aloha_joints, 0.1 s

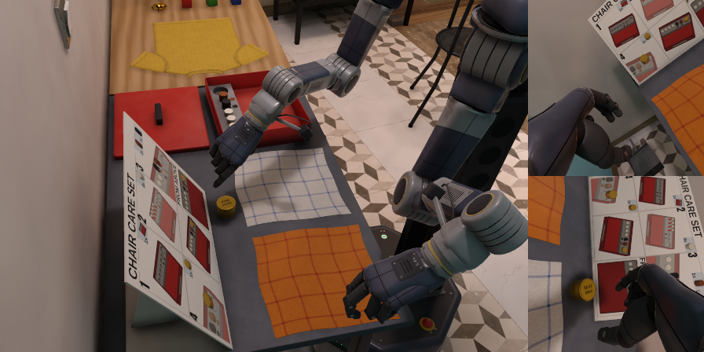R joints -11 26 -30 86 -2 -65 -16, 531 41 877, 35 -24 -91, 63 78 3, 43, tips 15 7 125, 15 87 126, 6 44 74, -10 40 66, -21 39 60. L joints 35 23 34 108 28 -108 -56, 355 474 951, 11 0 -99, -99 0 -11, 46, tips 15 -16 125, 24 -77 126, 7 -77 125, -10 -40 66, -21 -39 60. Torso joints 615. Base. Camera 631 851 1633, -16 -71 -69, -98 20 3
[0.615, 0.409, 0.599, 1.877, 0.492, -1.879, -0.973, 0.48, 0.015, -0.016, 0.125, 0.024, -0.077, 0.126, 0.007, -0.077, 0.125, -0.010, -0.040, 0.066, -0.021, -0.039, 0.060, -0.185, 0.446, -0.529, 1.498, -0.038, -1.135, -0.274, 0.45, 0.015, 0.007, 0.125, 0.015, 0.087, 0.126, 0.006, 0.044, 0.074, -0.010, 0.040, 0.066, -0.021, 0.039, 0.060, 0.615, 0.000, 0.000, 0.000]

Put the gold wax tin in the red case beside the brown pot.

[0.615, 0.409, 0.599, 1.877, 0.493, -1.879, -0.973, 0.48, 0.015, -0.016, 0.125, 0.024, -0.077, 0.126, 0.007, -0.077, 0.125, -0.010, -0.040, 0.066, -0.021, -0.039, 0.060, -0.201, 0.453, -0.532, 1.461, -0.047, -1.106, -0.254, 0.49, 0.015, 0.004, 0.125, 0.015, 0.089, 0.126, 0.006, 0.044, 0.074, -0.010, 0.040, 0.066, -0.021, 0.039, 0.060, 0.615, 0.000, 0.000, 0.000]
